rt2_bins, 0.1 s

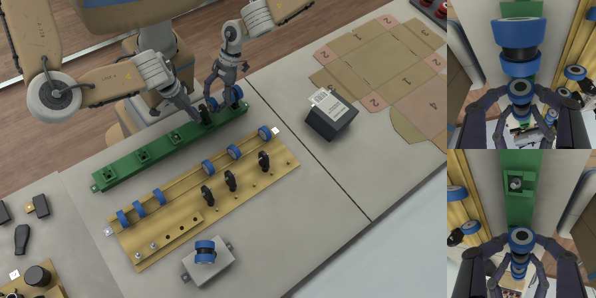R 270 -38 75, 16 38 -91, -98 0 -17, 40, tips 0 -28 145, 0 29 146. L 272 37 75, 16 -37 -91, 98 0 17, 40, tips 0 27 145, 0 -29 146. Base. Camera 745 -360 942, -33 34 -88, 58 81 9

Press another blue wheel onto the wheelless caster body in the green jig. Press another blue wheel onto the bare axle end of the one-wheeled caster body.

0 128 129 128 128 128 128 204 128 128 128 128 128 128 128 127 128 128 128 128 204 128 128 128 128 128 128 128 128 128
